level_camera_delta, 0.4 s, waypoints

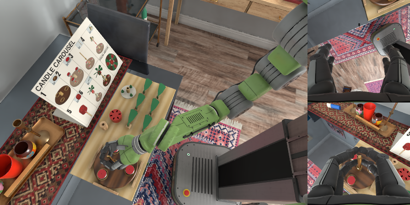R -140 700 121, -74 65 -16, -23 -2 97, 0, tips 18 -6 146, 18 7 146, -18 12 147, -18 -10 147. L -28 693 -109, -2 100 1, 70 1 71, 126, tips 18 74 147, 18 -74 147, -18 -74 147, -18 74 147. Base. Camera 894, 3 90 44, 100 -4 0

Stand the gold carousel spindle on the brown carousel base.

R500499500500500500527t500484501i500515501m500510499r500488500 L500500500 B500500500
